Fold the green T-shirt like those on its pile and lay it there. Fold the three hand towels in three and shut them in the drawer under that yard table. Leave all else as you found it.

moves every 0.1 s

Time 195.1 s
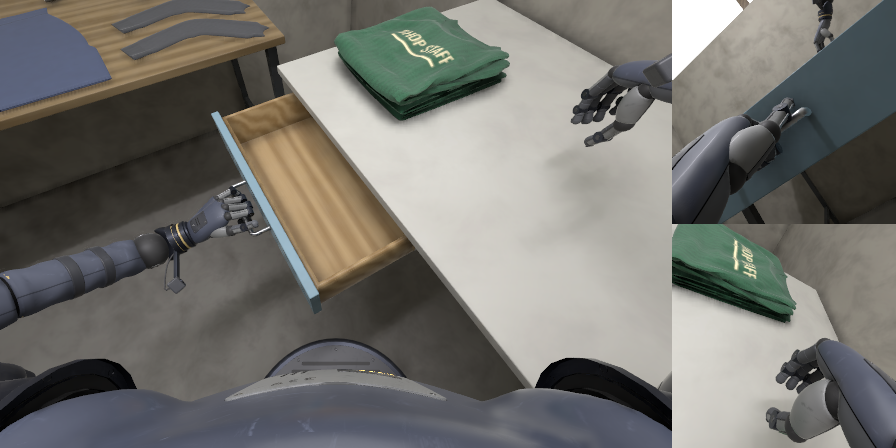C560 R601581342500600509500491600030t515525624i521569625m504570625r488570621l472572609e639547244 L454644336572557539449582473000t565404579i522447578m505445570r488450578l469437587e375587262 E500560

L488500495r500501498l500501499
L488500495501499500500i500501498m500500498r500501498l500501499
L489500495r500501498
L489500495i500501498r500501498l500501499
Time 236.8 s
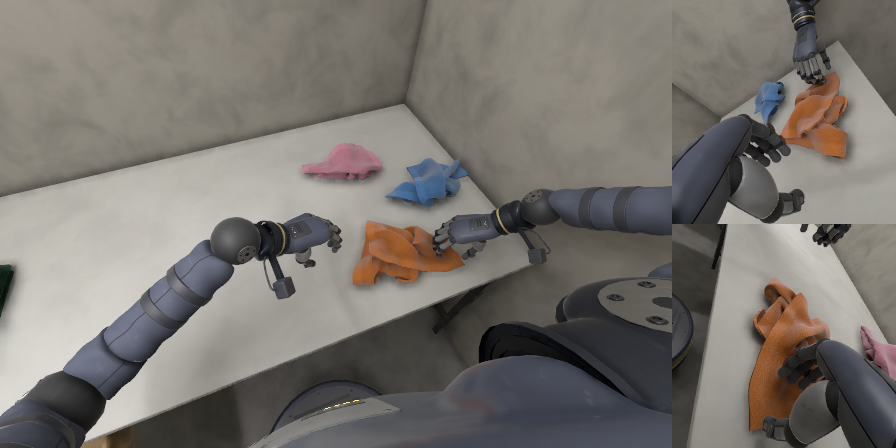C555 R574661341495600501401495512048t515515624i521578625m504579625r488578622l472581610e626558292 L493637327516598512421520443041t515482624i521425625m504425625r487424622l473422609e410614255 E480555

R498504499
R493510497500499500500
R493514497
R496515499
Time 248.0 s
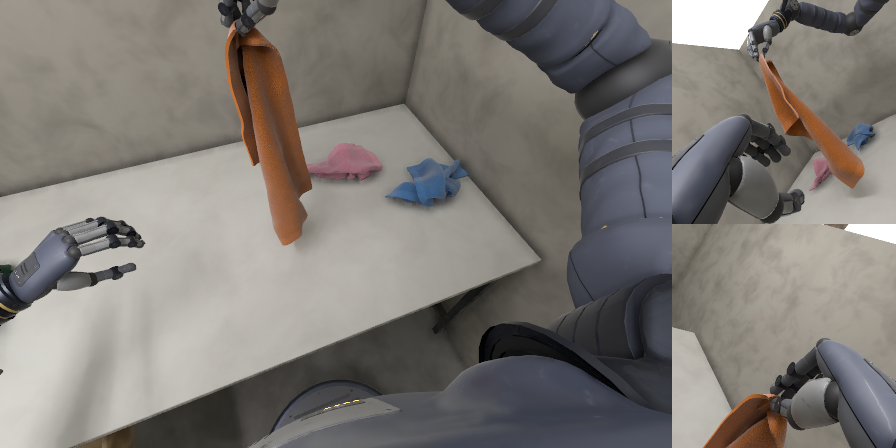C555 R469537355447582523425442533000t514537625i522552626m504552626r488547621l472549609e586546332 L414608309556564552453577456041t515482624i521425625m504425625r487424622l473422609e383599198 E480555

hold
E503498
E521489
E548476
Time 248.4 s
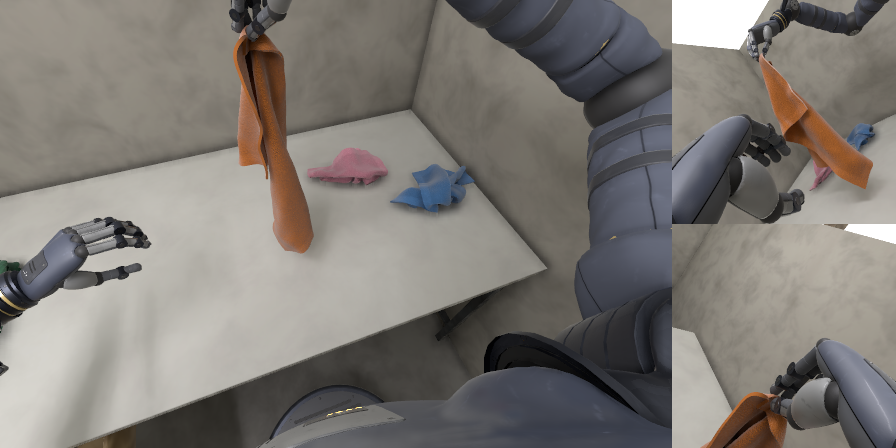C553 R475537356448582525427442536000t514537625i522552626m504552626r488547621l472549609e590547328 L418608313559564549451577458041t515482624i521425625m504425625r487424622l473422609e381599204 E483554

E570465
E573463
E553473
hold
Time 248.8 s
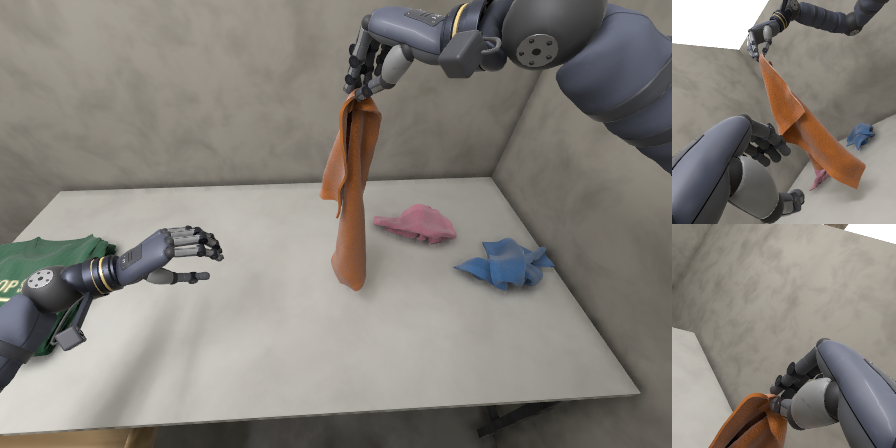C545 R510540356457582539440442555000t514537625i522552626m504552626r488547621l472549609e613550298 L443611331570564532442577473041t515482624i521425625m504425625r487424622l473422609e378602236 E499546

hold
hold
hold
hold
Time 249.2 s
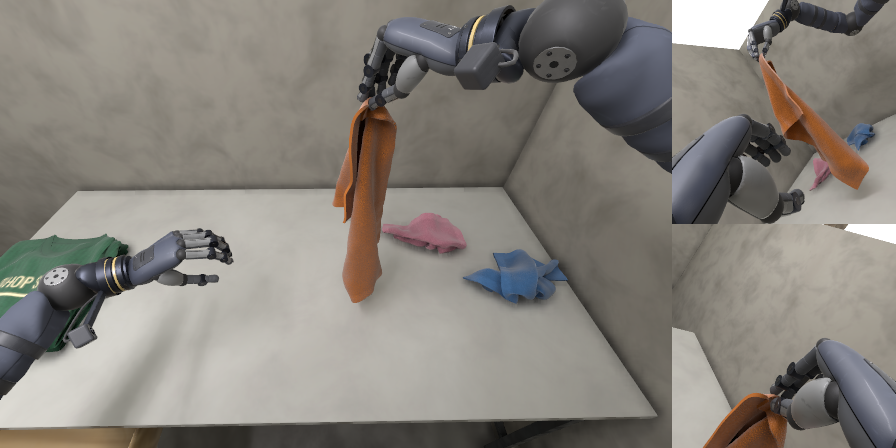C545 R512540356458582540441442556000t514537625i522552626m504552626r488547621l472549609e614550296 L445611332571564530441577474041t515482624i521425625m504425625r487424622l473422609e378602238 E500545

hold
hold
hold
hold
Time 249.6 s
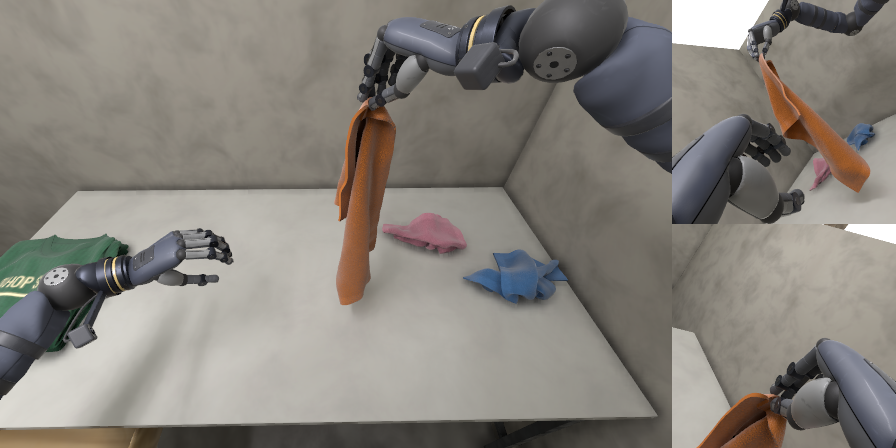C545 R513540356458582540441442556000t514537625i522552626m504552626r488547621l472549609e614550296 L445611332571564530441577474041t515482624i521425625m504425625r487424622l473422609e378602238 E500545

hold
hold
hold
hold
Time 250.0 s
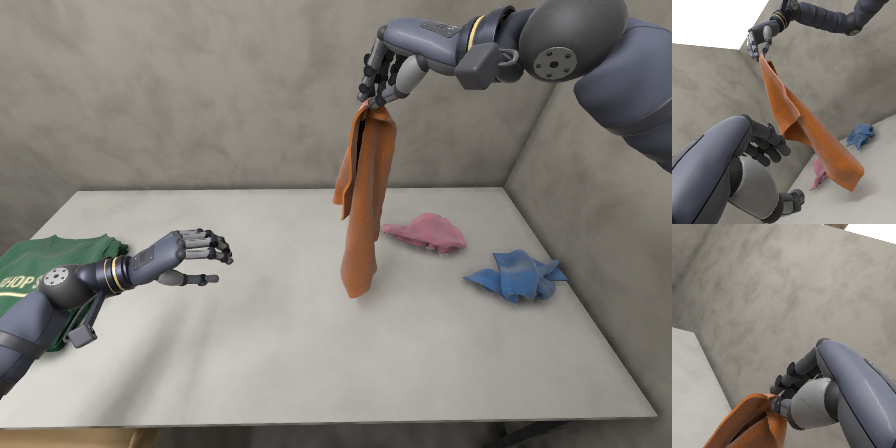C545 R512540356458582540441442556000t514537625i522552626m504552626r488547621l472549609e614550296 L445611332571564530441577474041t515482624i521425625m504425625r487424622l473422609e378602238 E500545

hold
hold
hold
hold
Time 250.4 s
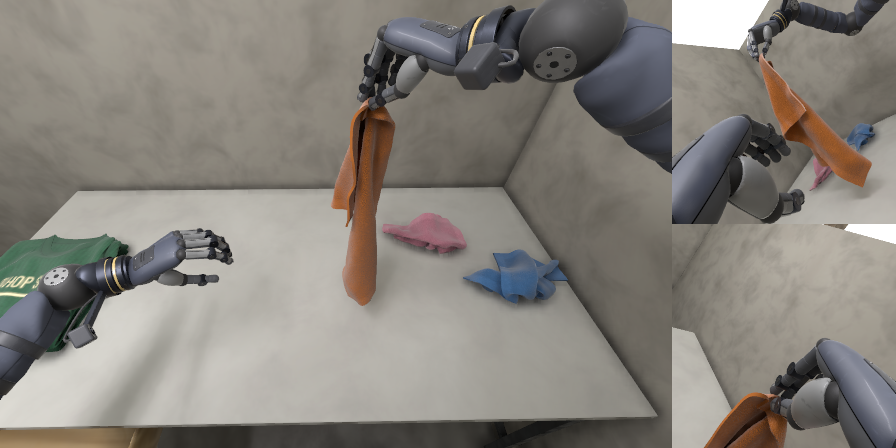C545 R512540356458582540441442556000t514537625i522552626m504552626r488547621l472549609e614550296 L445611332571564530441577474041t515482624i521425625m504425625r487424622l473422609e378602238 E500545

hold
hold
hold
hold
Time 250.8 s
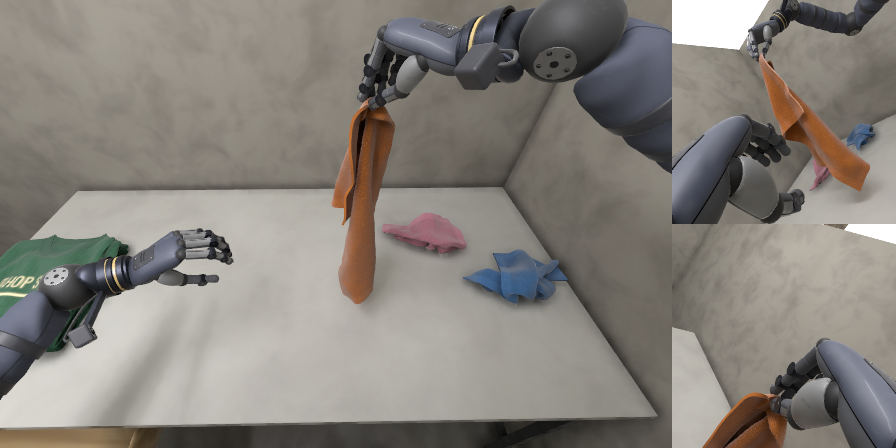C545 R512540356458582540441442556000t514537625i522552626m504552626r488547621l472549609e614550296 L445611332571564530441577474041t515482624i521425625m504425625r487424622l473422609e378602238 E500545

hold
hold
hold
hold
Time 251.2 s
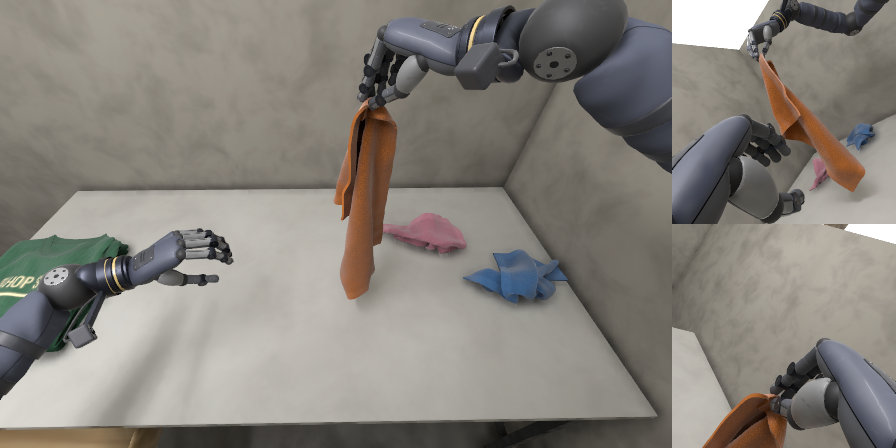C545 R512540356458582540441442556000t514537625i522552626m504552626r488547621l472549609e614550296 L445611332571564530441577474041t515482624i521425625m504425625r487424622l473422609e378602238 E500545

hold
hold
hold
hold
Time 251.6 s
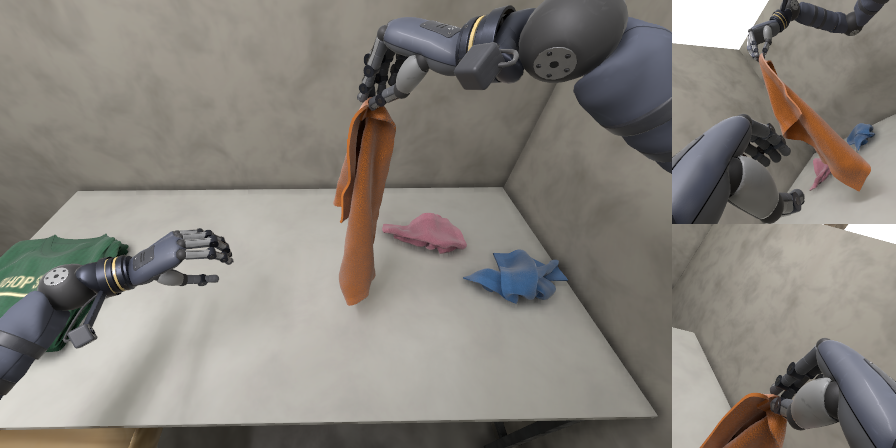C545 R512540356458582540441442556000t514537625i522552626m504552626r488547621l472549609e614550296 L445611332571564530441577474041t515482624i521425625m504425625r487424622l473422609e378602238 E500545

hold
hold
hold
hold
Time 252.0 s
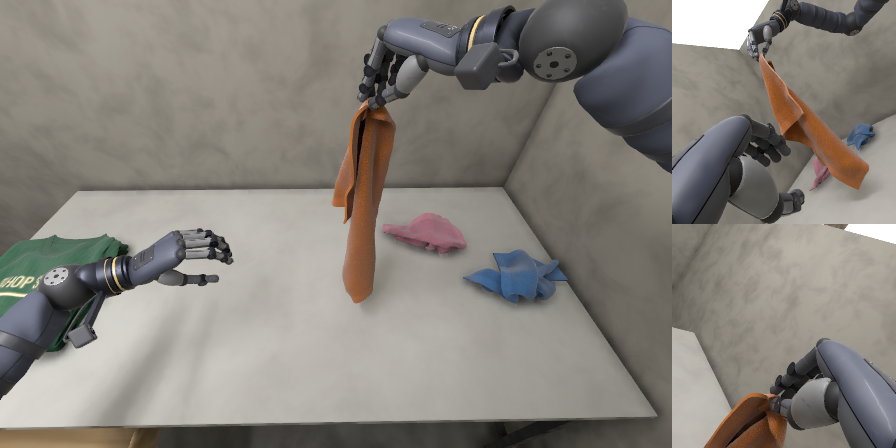C545 R512540356458582540441442556000t514537625i522552626m504552626r488547621l472549609e614550296 L445611332571564530441577474041t515482624i521425625m504425625r487424622l473422609e378602238 E500545

hold
hold
hold
hold
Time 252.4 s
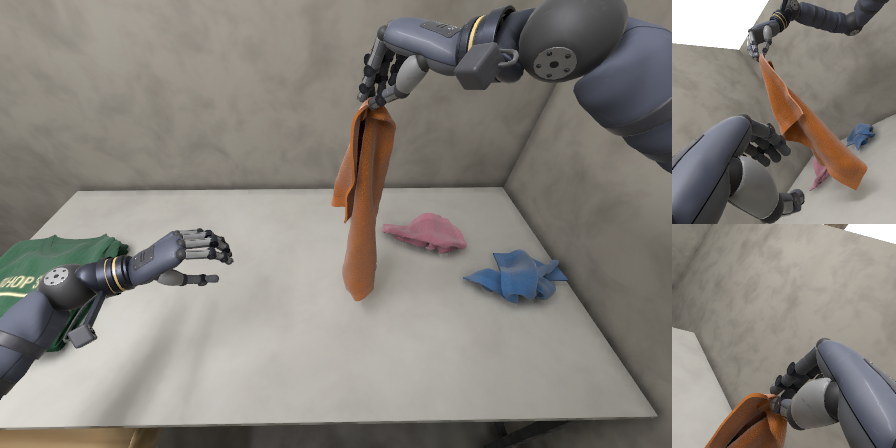C545 R512540356458582540441442556000t514537625i522552626m504552626r488547621l472549609e614550296 L445611332571564530441577474041t515482624i521425625m504425625r487424622l473422609e378602238 E500545

hold
hold
hold
hold
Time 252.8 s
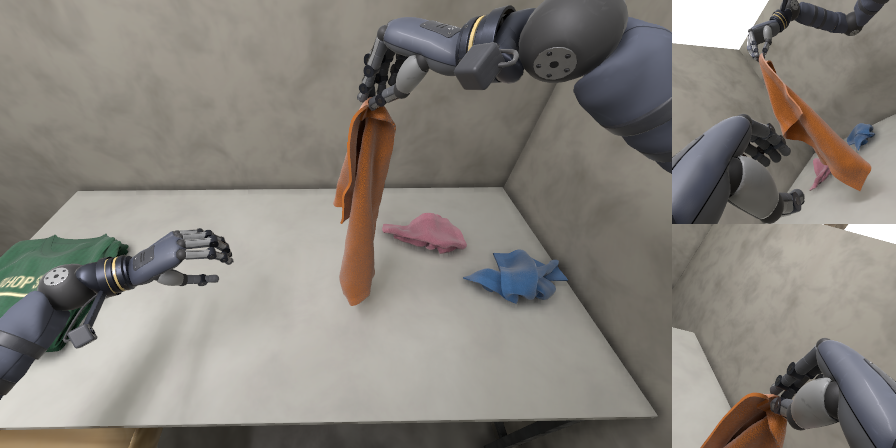C545 R512540356458582540441442556000t514537625i522552626m504552626r488547621l472549609e614550296 L445611332571564530441577474041t515482624i521425625m504425625r487424622l473422609e378602238 E500545

hold
hold
hold
hold
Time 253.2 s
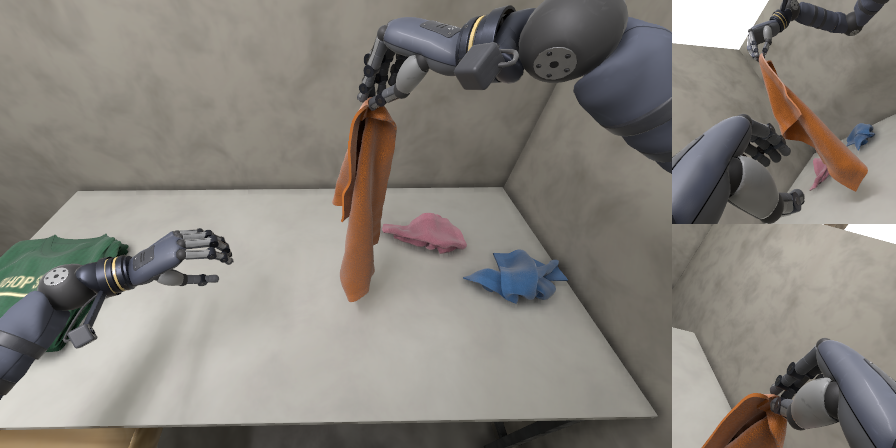C545 R512540356458582540441442556000t514537625i522552626m504552626r488547621l472549609e614550296 L445611332571564530441577474041t515482624i521425625m504425625r487424622l473422609e378602238 E500545

hold
hold
hold
hold
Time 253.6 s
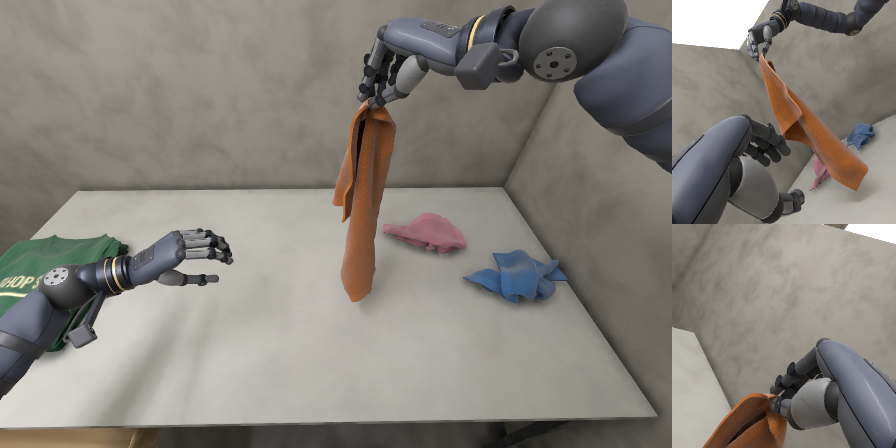C545 R512540356458582540441442556000t514537625i522552626m504552626r488547621l472549609e614550296 L445611332571564530441577474041t515482624i521425625m504425625r487424622l473422609e378602238 E500545

hold
hold
hold
hold
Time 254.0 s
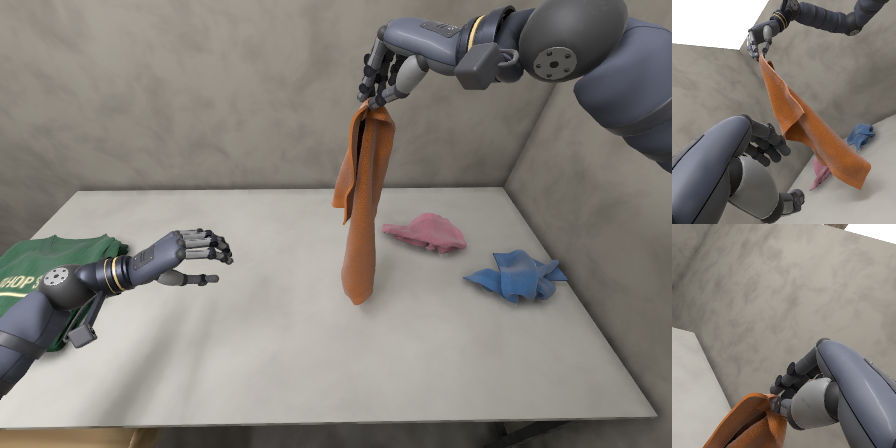C545 R512540356458582540441442556000t514537625i522552626m504552626r488547621l472549609e614550296 L445611332571564530441577474041t515482624i521425625m504425625r487424622l473422609e378602238 E500545

hold
hold
hold
hold
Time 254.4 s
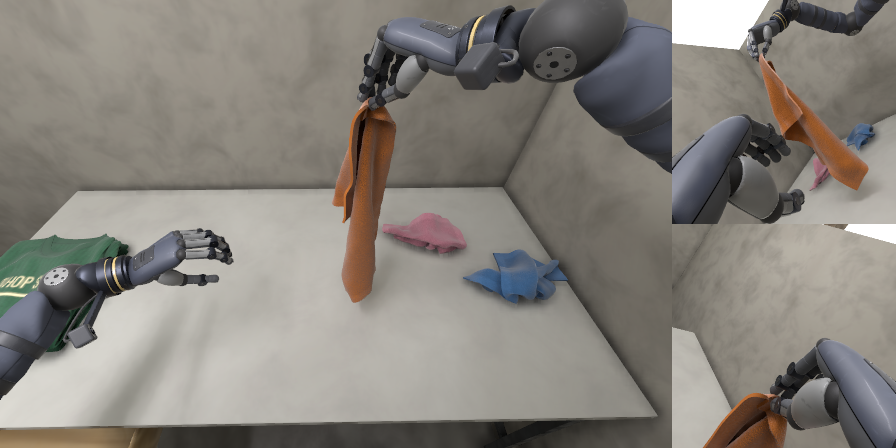C545 R512540356458582540441442556000t514537625i522552626m504552626r488547621l472549609e614550296 L445611332571564530441577474041t515482624i521425625m504425625r487424622l473422609e378602238 E500545

hold
hold
hold
hold
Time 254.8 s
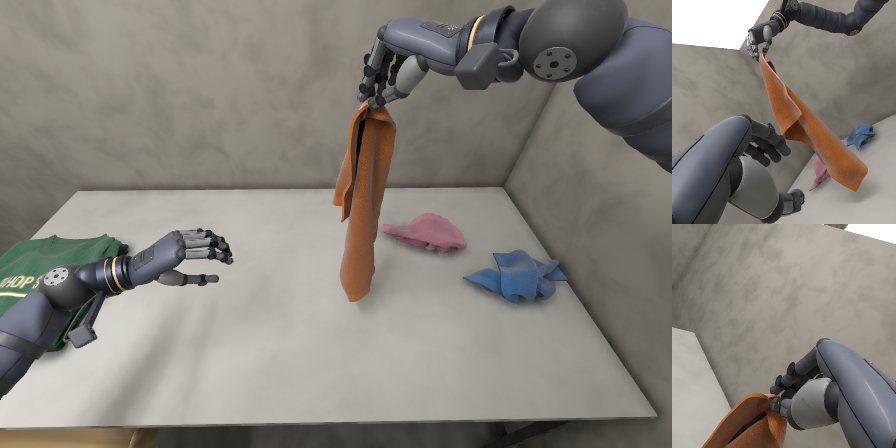C545 R512540356458582540441442556000t514537625i522552626m504552626r488547621l472549609e614550296 L445611332571564530441577474041t515482624i521425625m504425625r487424622l473422609e378602238 E500545

hold
hold
hold
hold
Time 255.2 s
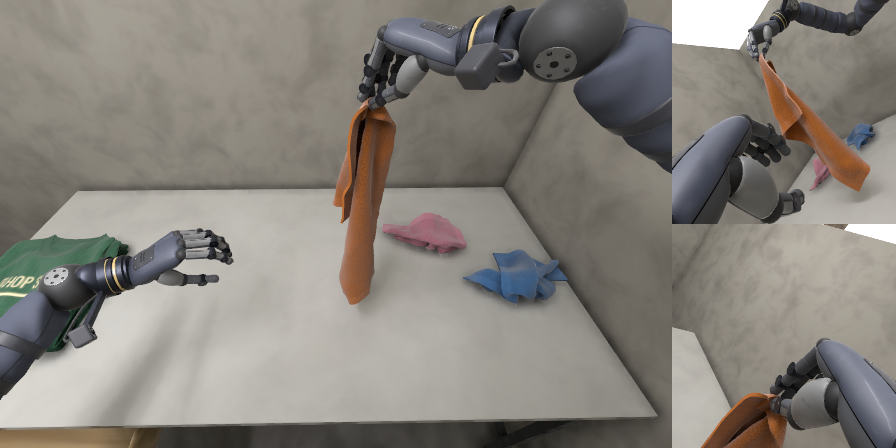C545 R512540356458582540441442556000t514537625i522552626m504552626r488547621l472549609e614550296 L445611332571564530441577474041t515482624i521425625m504425625r487424622l473422609e378602238 E500545

hold
hold
hold
hold
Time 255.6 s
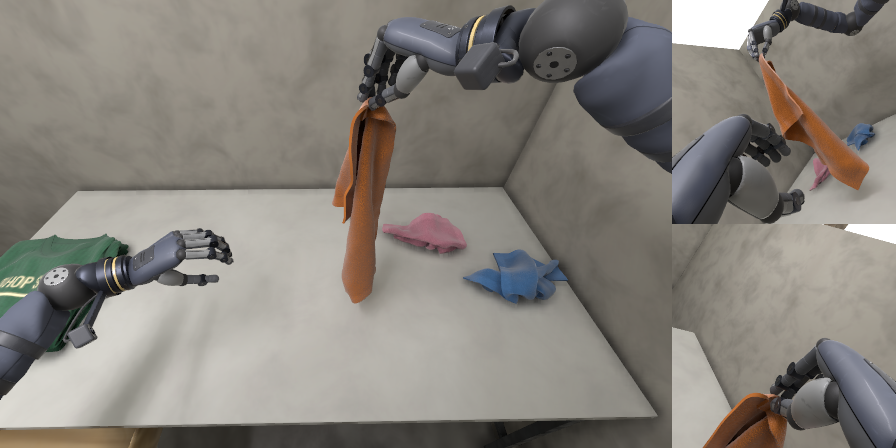C545 R512540356458582540441442556000t514537625i522552626m504552626r488547621l472549609e614550296 L445611332571564530441577474041t515482624i521425625m504425625r487424622l473422609e378602238 E500545

hold
hold
hold
hold
hold
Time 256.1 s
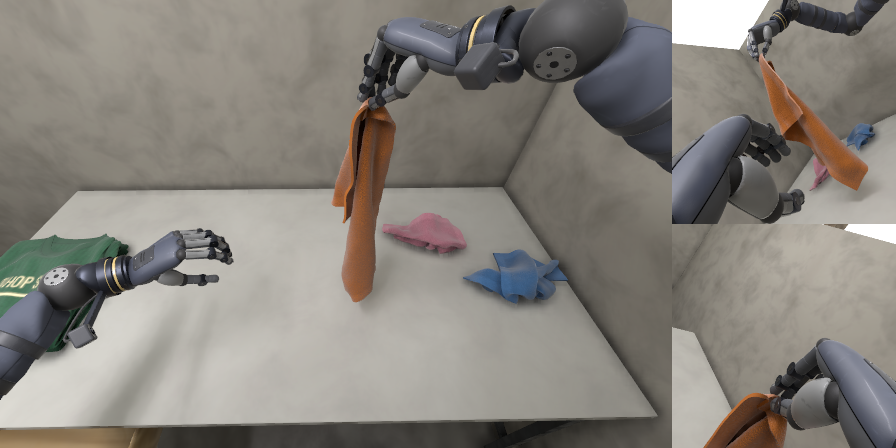C545 R512540356458582540441442556000t514537625i522552626m504552626r488547621l472549609e614550296 L445611332571564530441577474041t515482624i521425625m504425625r487424622l473422609e378602238 E500545

hold
hold
hold
hold
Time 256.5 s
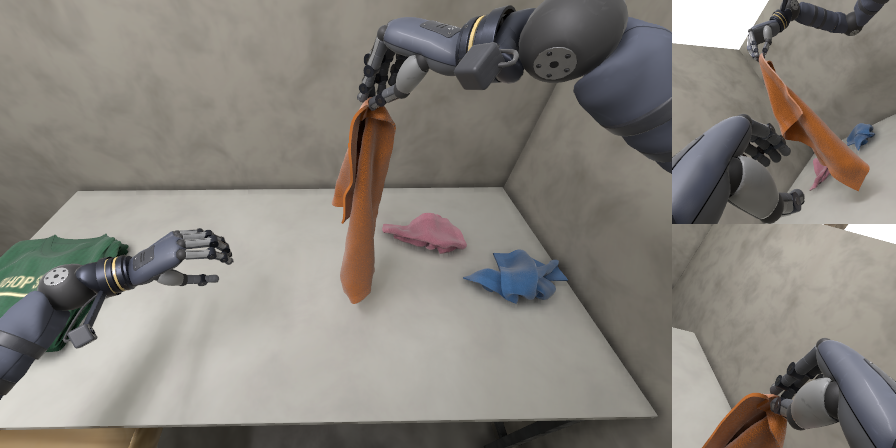C545 R512540356458582540441442556000t514537625i522552626m504552626r488547621l472549609e614550296 L445611332571564530441577474041t515482624i521425625m504425625r487424622l473422609e378602238 E500545

hold
hold
hold
hold
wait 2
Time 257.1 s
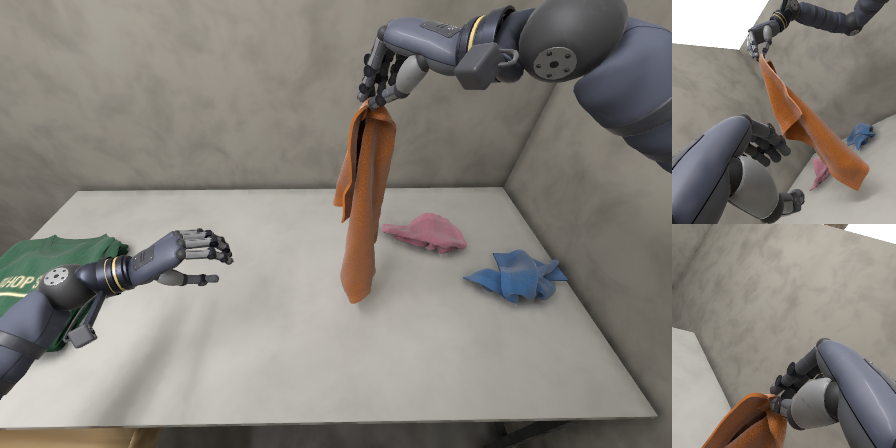C545 R512540356458582540441442556000t514537625i522552626m504552626r488547621l472549609e614550296 L445611332571564530441577474041t515482624i521425625m504425625r487424622l473422609e378602238 E500545

hold
hold
hold
hold
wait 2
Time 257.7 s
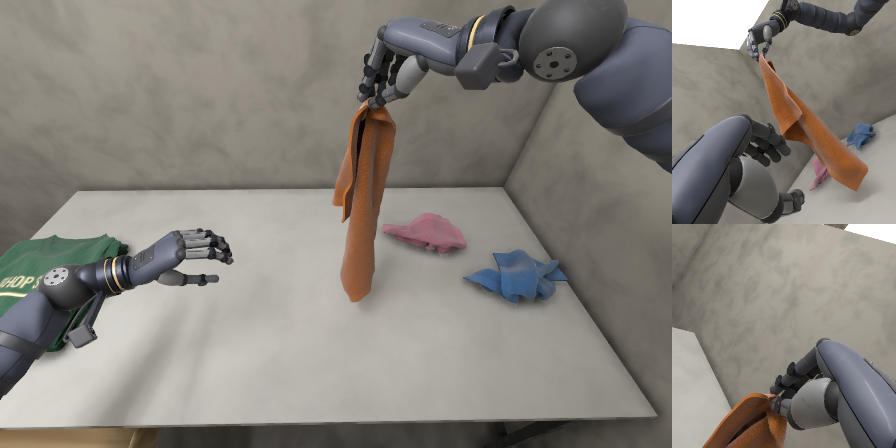C545 R512540356458582540441442556000t514537625i522552626m504552626r488547621l472549609e614550296 L445611332571564530441577474041t515482624i521425625m504425625r487424622l473422609e378602238 E500545

hold
hold
hold
hold
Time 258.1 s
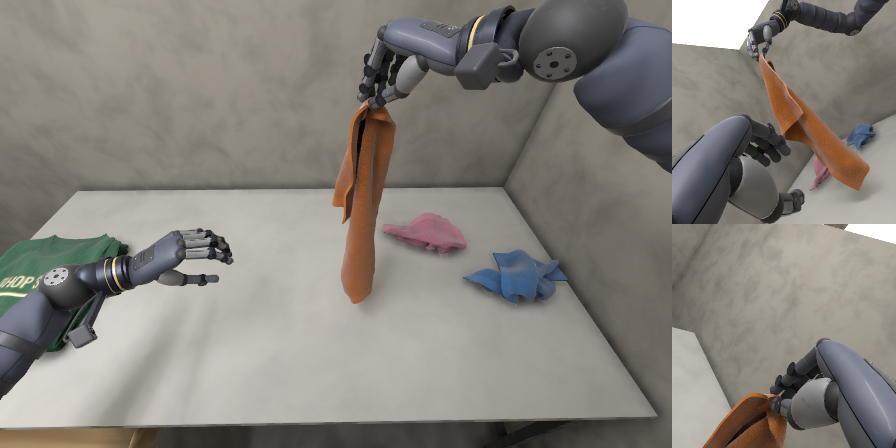C545 R512540356458582540441442556000t514537625i522552626m504552626r488547621l472549609e614550296 L445611332571564530441577474041t515482624i521425625m504425625r487424622l473422609e378602238 E500545

hold
hold
R501499500499502500500 L501498501499499501500r500504500l500503500
R501499501499505499500 L503496504497497501500t500493499i500502500m500501500
R502499501499507499500 L506494507495496501500t500497500m500502500
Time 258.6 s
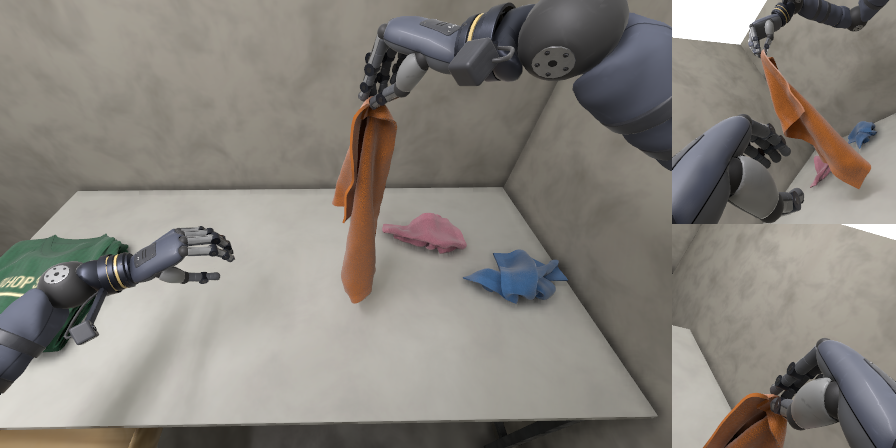C545 R513540356461582541443443560000t514537625i522552626m504552626r488547621l472549609e614549296 L446610333569566530441575470038t515479624i521426625m504426625r487427622l472425609e377601239 E500545

R502499501498508499500 L508493508494496502500t500493499i500502500
R503499502498510499500 L509491509493495503500t501487497i500507499m500504499
R503499502498512498500 L509491511493494503500t500498500i500501500m500501500
R503499502497512498500 L510491511492494502500t500505501
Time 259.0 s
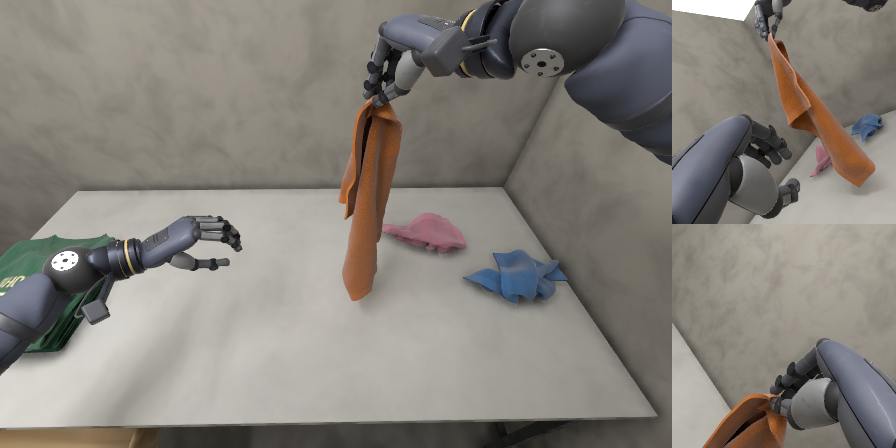C545 R515540357469585543453447570000t514537625i522552626m504552626r488547621l472549609e612546298 L450607338564572527441569458027t516472623i521430625m504428625r487427622l472425609e374595243 E500545

R502499502497512499500 L510491511492494502500i500497501
R503499502497512499500 L510491511492494503500
R503499501497511498500 L510491510492494503500
R503499502498511498500e491488505 L511491510492494503500
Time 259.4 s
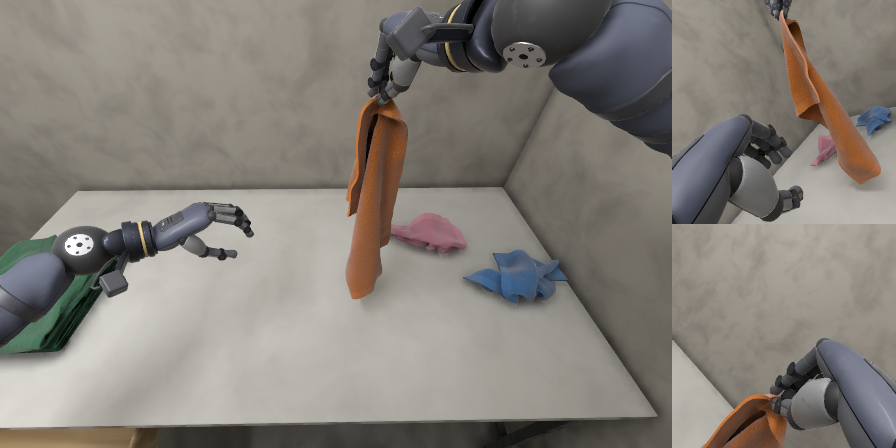C545 R516540358478587544465451580000t514537625i522552626m504552626r488547621l472549609e608543300 L454603342559578523443560444035t515478624i521428625m504428625r487427622l472425609e371587251 E500545

R503499502498512498500 L511492510492494503500
R502499502497512499500 L511492510492494502500e499485518
R502500502497512499500 L510493510492494502500
R503499502497512498500 L510494510492494503500
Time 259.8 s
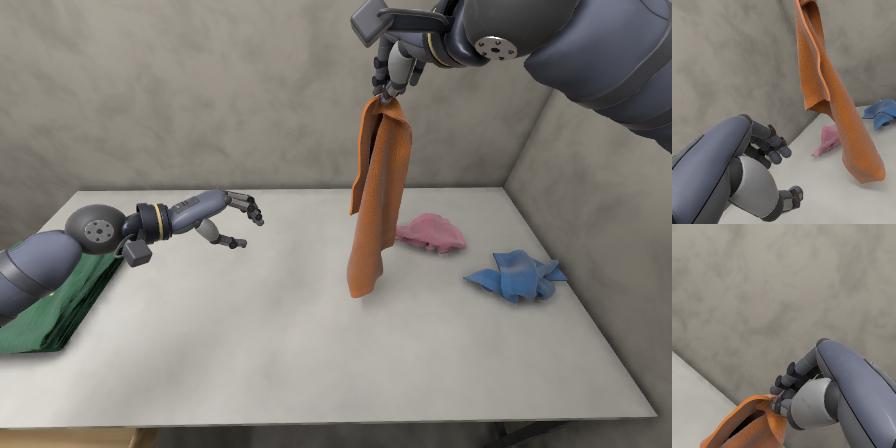C545 R518540359488589544480455587000t513537625i522552626m504552626r488547621l472549609e604538303 L459600347554582518446550432035t515478624i521428625m504428625r487427622l472425609e371581259 E500545

R503499502497512498500 L511494510492494502500
R502499503498511499500 L511493510492493501500
R502500503498510499500 L510494510493492499500
R503500502498510500500 L510495509494492497500
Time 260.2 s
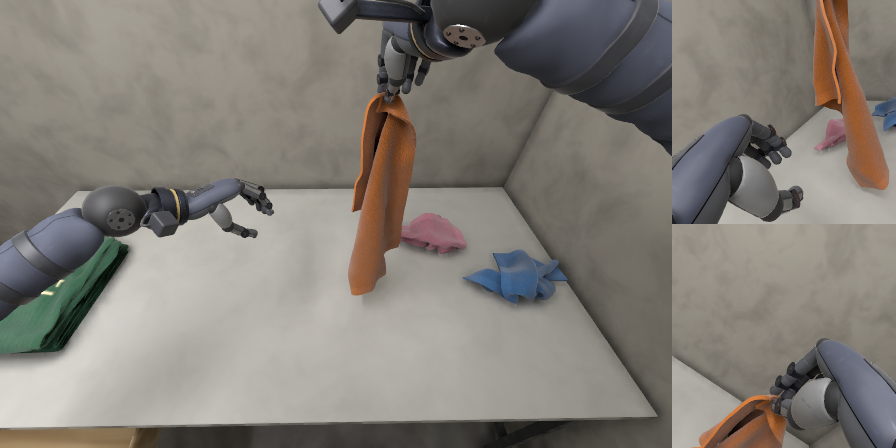C545 R519540360497591542494458591000t513537625i522551626m504552626r488547621l472549609e598534305 L464598351552584515454542422035t515478624i521428625m504428625r487427622l472425609e374581267 E500545

R503500502498510500500 L510496508493492495500
R503499502498510500500 L511496508493491494500
R502499502498510500500e490492503 L510496509494491494500
R502500502498510501500 L510496509494491495500
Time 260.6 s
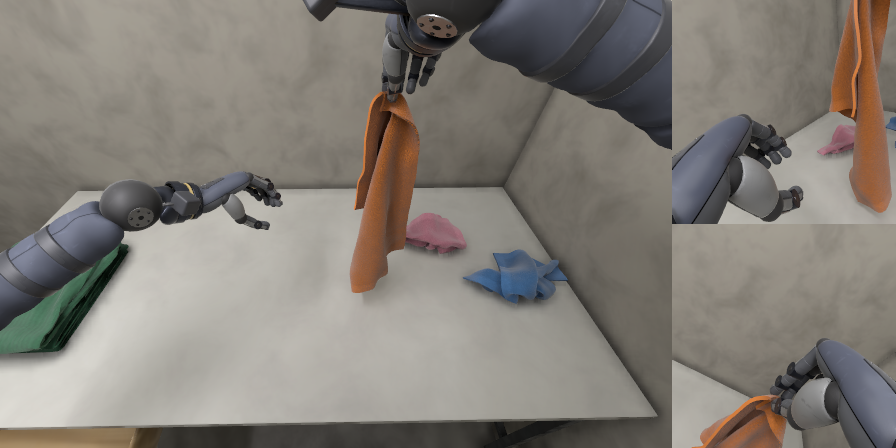C545 R521539361502592539508461592000t513537625i522551626m504552626r488547621l472549609e594531307 L468596355557581513468537413035t515478624i521428625m504428625r487427622l472425609e377583271 E500545

R503500502498510501500 L511496508494491495500
R503500503498510500500 L511496508494491494500
R503500503498510500500 L511497508494491494500
R502500502498510501500e491488500 L511497508494491495500
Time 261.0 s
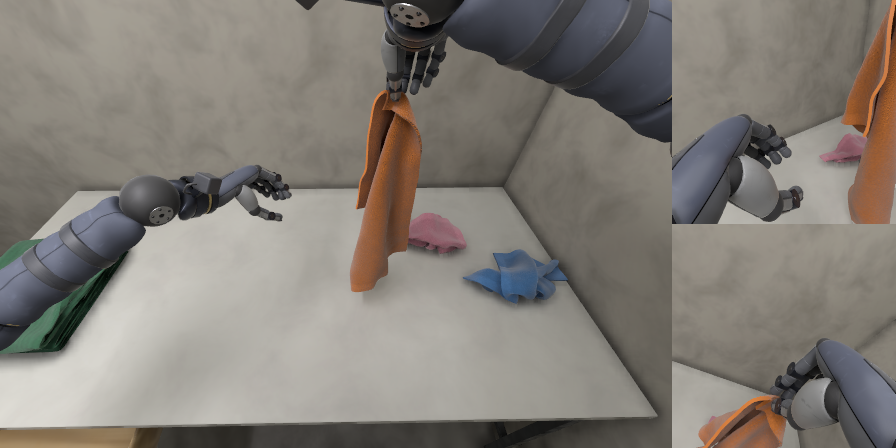C545 R522540362507593535523464591000t513537625i522551626m504552626r488547621l472549609e589529308 L473594359562577514484530406035t515478624i521428625m504428625r487427622l472425609e382587276 E500545

R502500502498510501500e493483497 L511497508494491495500
R503500502498510501500e492482496 L511496507494491495500
R503500502497510500500e491482496 L511497507494491495500
R503500502497510500500i497480491e491483496 L511497508494492494500
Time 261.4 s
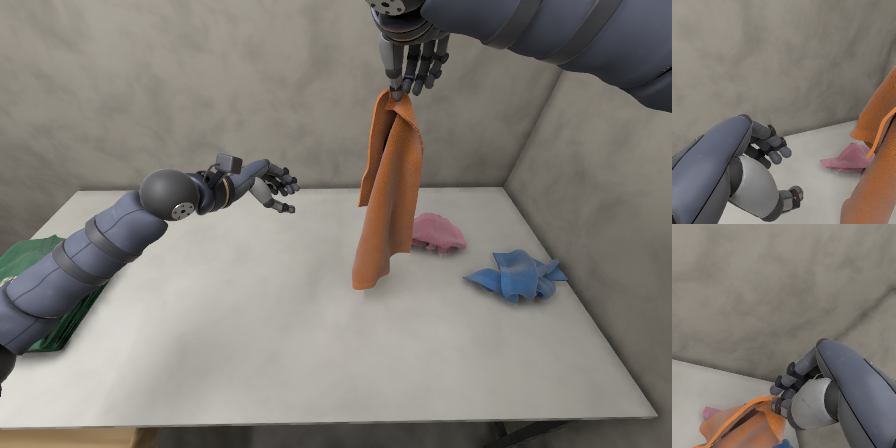C545 R524540363511595530537468587000t513537625i522551626m504552626r488547621l472549609e586522307 L478593362566573516499522402035t515478624i521428625m504428625r487427622l472425609e388591281 E500545

R503500503498510501500e491484496 L511498508494492494500
R502500503498510501500e490484496 L511498507494491495500
R502500502498510501500e489484496 L512498507494491495500
R503500502498510500500e489485495 L512498507494491495500
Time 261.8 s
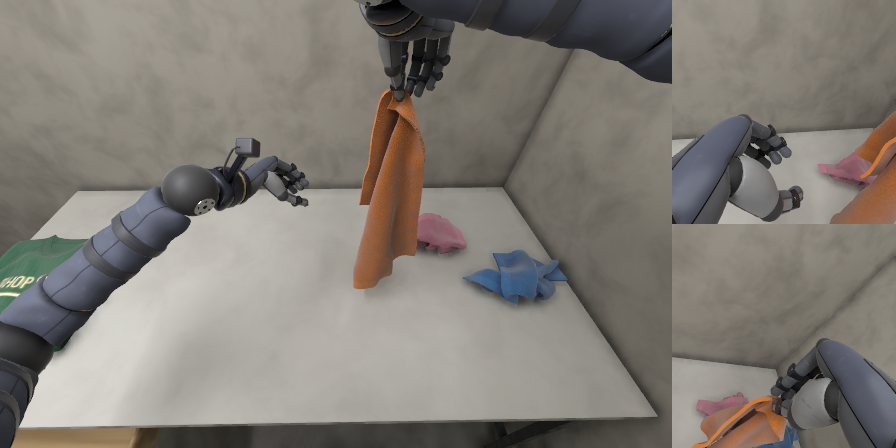C545 R525540364514596525550471581000t512536625i521551626m504552626r488547621l472549609e581515305 L484592366570569518513512402035t515478624i521428625m504428625r487427622l472425609e395595286 E500545

R503500502498510500500e489487495 L511498506494491495500
R502500502498509501500e489490497 L511499506494492495500
R502500502498508501500e491492498 L510499505495493496500
R501501502499506500500 L508500504496495497500
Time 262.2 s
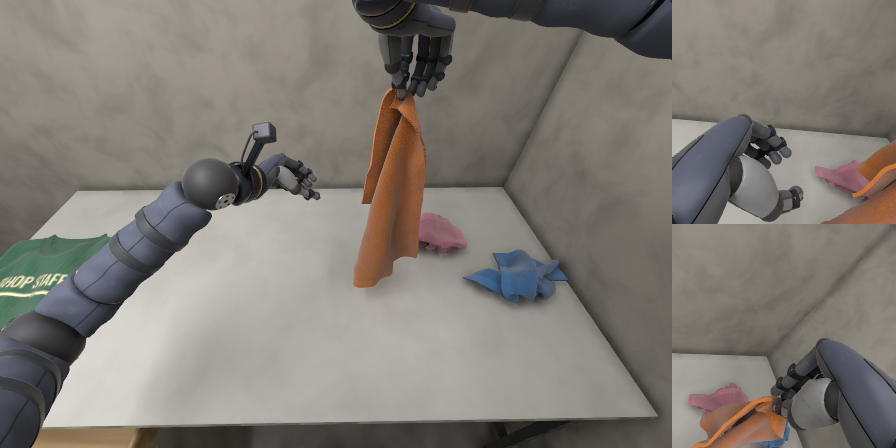C545 R526541365516597520561474575000t512536625i521551626m504552626r488547621l472549609e577510303 L488591369573565521525502403035t515478624i521428625m504428625r487427622l472425609e402597290 E500545

R501500501500504500500e494494498 L505500503497496498500
Re497495497 L502500501
hold
hold
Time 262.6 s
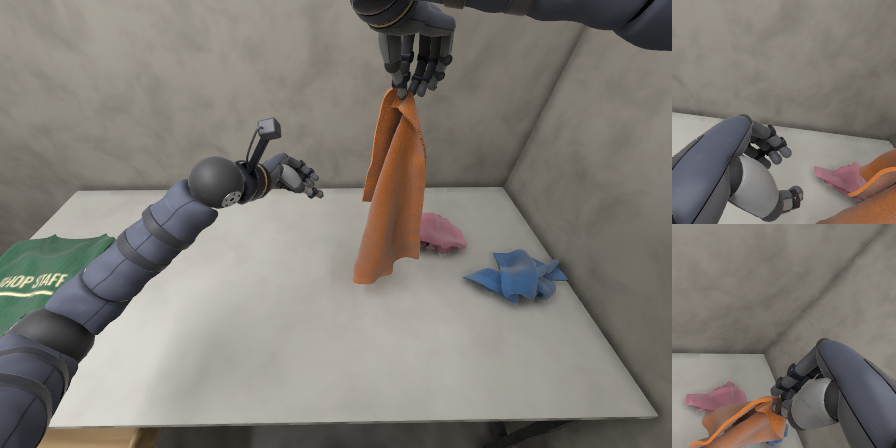C545 R526540365517597520563474573000t512536625i521551626m504552626r488547621l472549609e575508303 L489591369573565521528500404035t515478624i521428625m504428625r487427622l472425609e404598291 E500545

R500500500
hold
hold
hold
hold
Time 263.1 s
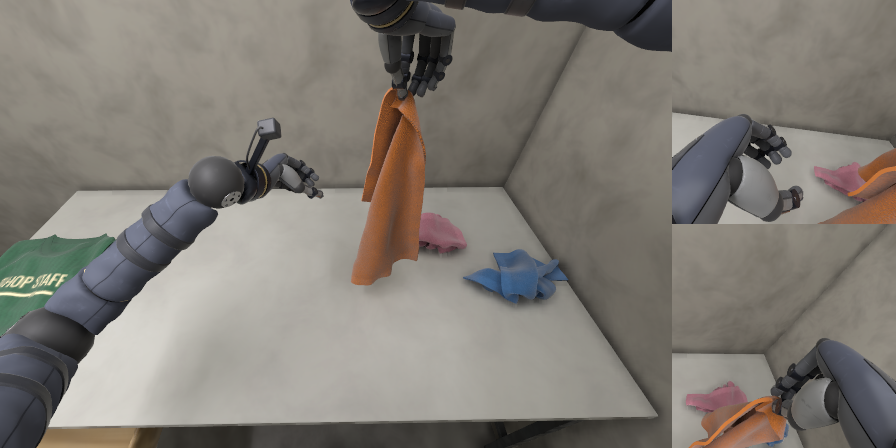C545 R526540365517597520563474573000t512536625i521551626m504552626r488547621l472549609e575508303 L489591369573565521528500404035t515478624i521428625m504428625r487427622l472425609e404598291 E500545

hold
hold
hold
hold
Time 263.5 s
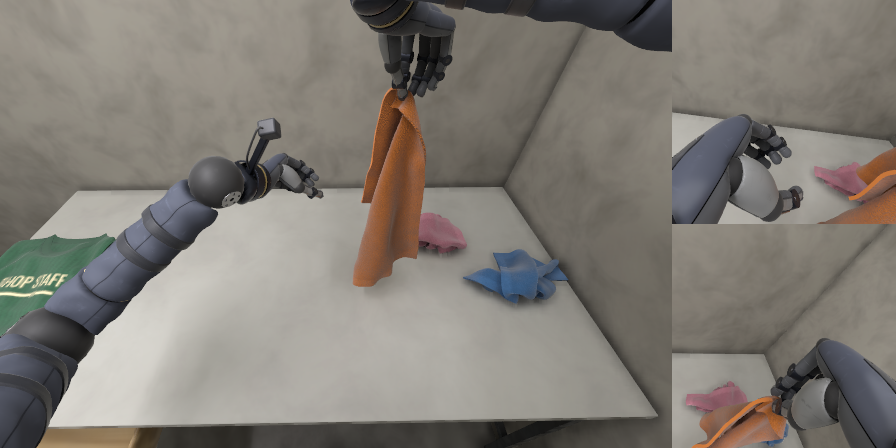C545 R526540365517597520563474573000t512536625i521551626m504552626r488547621l472549609e575508303 L489591369573565521528500404035t515478624i521428625m504428625r487427622l472425609e404598291 E500545

hold
hold
hold
hold
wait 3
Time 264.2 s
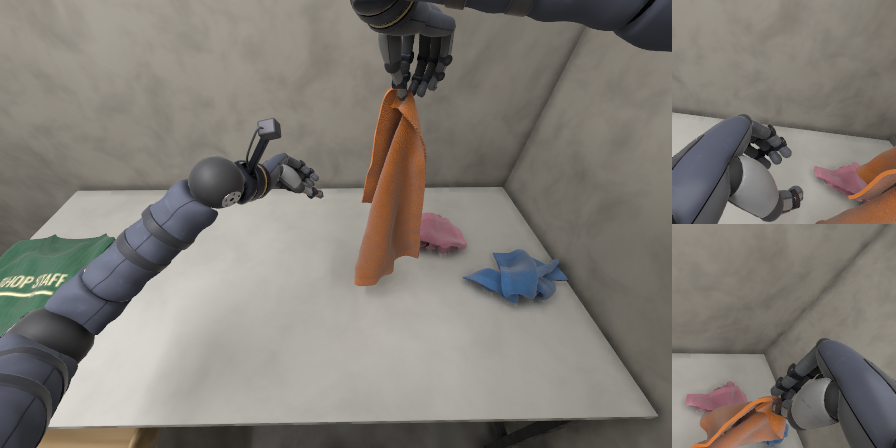C545 R526540365517597520563474573000t512536625i521551626m504552626r488547621l472549609e575508303 L489591369573565521528500404035t515478624i521428625m504428625r487427622l472425609e404598291 E500545

hold
hold
hold
hold
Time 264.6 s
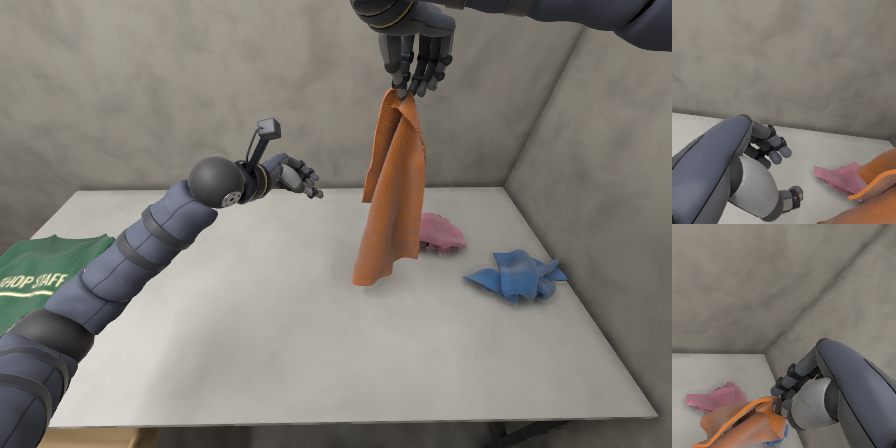C545 R526540365517597520563474573000t512536625i521551626m504552626r488547621l472549609e575508303 L489591369573565521528500404035t515478624i521428625m504428625r487427622l472425609e404598291 E500545

hold
hold
L501500500
L503500499500499499500
L504500497500498499500
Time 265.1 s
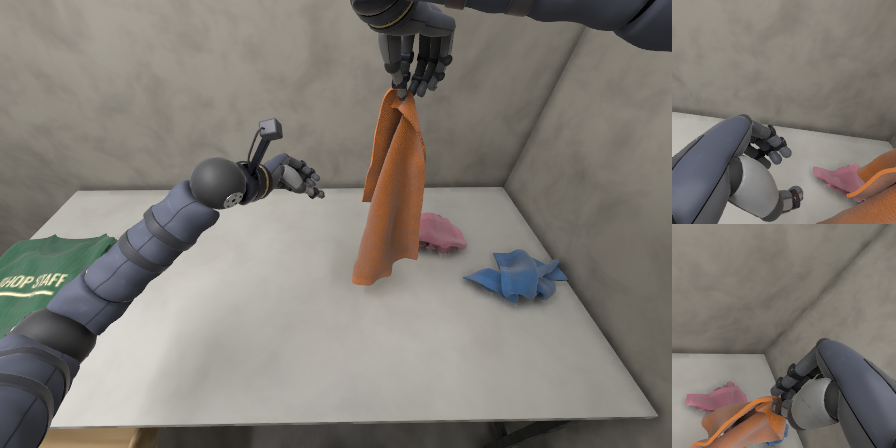C545 R526540365517597520563474573000t512536625i521551626m504552626r488547621l472549609e575508303 L490591369573564522529500404035t515478624i521428625m504428625r487427622l472425609e404598291 E500545

L507500495500497500500
L510500493500496500500
L512501493500495500500
L513501494501494500500
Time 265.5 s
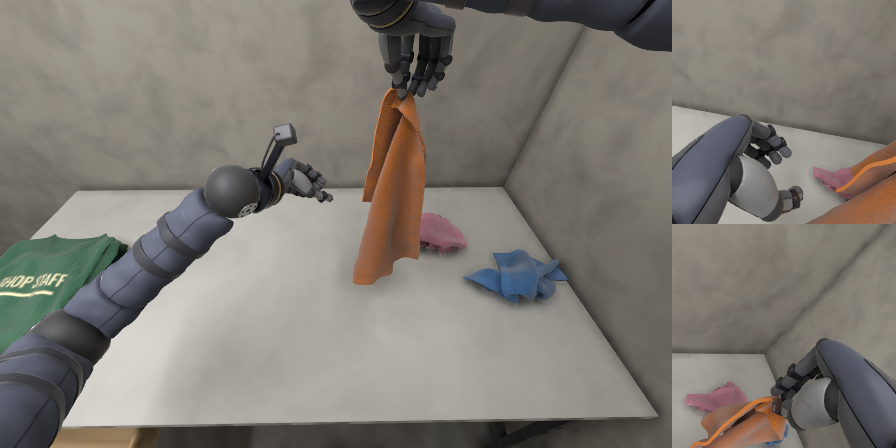C545 R526540365517597520563474573000t512536625i521551626m504552626r488547621l472549609e575508303 L494591366572564527535500406035t515478624i521428625m504428625r487427622l472425609e408600292 E500545

L515501495501493500500
L515501495500493499500
L515502497500493499500e516503506
L515503498500493500500e517502506
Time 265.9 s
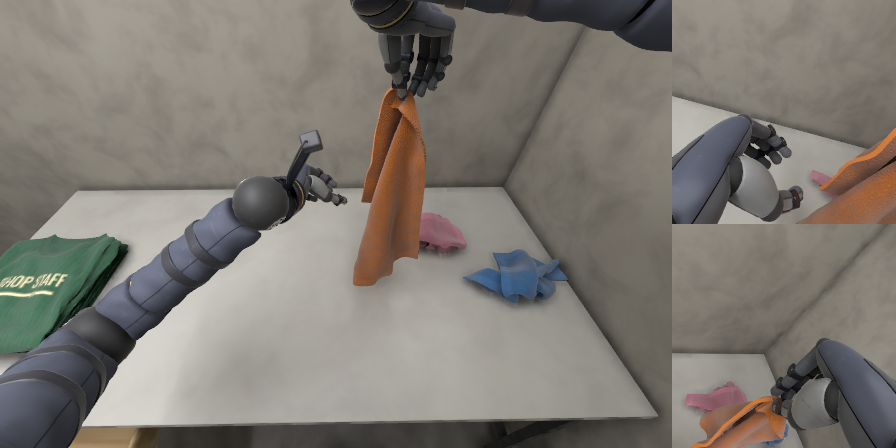C545 R526540365517597520563474573000t512536625i521551626m504552626r488547621l472549609e575508303 L501592365569564535545500411035t515478624i521428625m504428625r487427622l472425609e415603294 E500545

L514502499500495500500
L514503501500497500500
L513504504
L512505506
